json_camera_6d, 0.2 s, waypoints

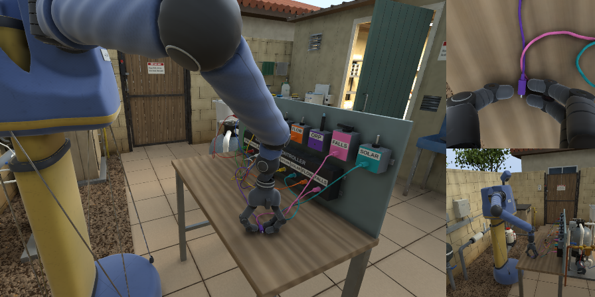R 137 294 809, -2 94 33, 99 -2 10, 22, tips 0 -23 158, 15 21 160, -15 22 160. Base. Camera 550, 2 -94 -33
{"arm": {"position": [0.137, 0.294, 0.809], "rotation": [-0.098, -0.335, 0.937, 0.995, -0.015, 0.099], "gripper": 0.022, "thumb": [0.000, -0.023, 0.158], "index": [0.015, 0.021, 0.160], "middle": [-0.015, 0.022, 0.160]}, "base": [0.000, 0.000, 0.000]}

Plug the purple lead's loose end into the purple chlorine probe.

{"arm": {"position": [0.138, 0.299, 0.808], "rotation": [-0.103, -0.333, 0.937, 0.994, -0.014, 0.104], "gripper": 0.015, "thumb": [0.000, -0.021, 0.158], "index": [0.015, 0.017, 0.160], "middle": [-0.015, 0.017, 0.160]}, "base": [0.000, 0.000, 0.000]}
